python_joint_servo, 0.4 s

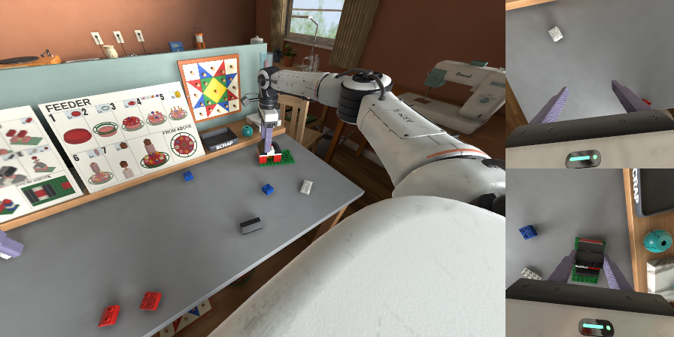R joints 93 44 -103 47 -81 83 -60, 583 -455 84, 1 0 -100, 88 -48 1, 64. L joints 97 46 -91 80 94 -95 28, 534 300 165, 1 0 -100, -12 -99 0, 106. Torso joints 320. Base. Head -37 44. Camera 132 -47 514, 58 -44 -69, -60 -80 0
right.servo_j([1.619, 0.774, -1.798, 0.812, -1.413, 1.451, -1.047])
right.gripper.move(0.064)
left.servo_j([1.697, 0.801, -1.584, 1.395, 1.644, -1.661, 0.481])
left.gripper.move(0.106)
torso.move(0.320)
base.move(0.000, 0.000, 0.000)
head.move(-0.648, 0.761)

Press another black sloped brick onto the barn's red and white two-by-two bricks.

right.servo_j([1.579, 0.761, -1.802, 0.787, -1.408, 1.421, -1.059])
right.gripper.move(0.053)
left.servo_j([1.698, 0.789, -1.585, 1.379, 1.644, -1.665, 0.477])
torso.move(0.319)
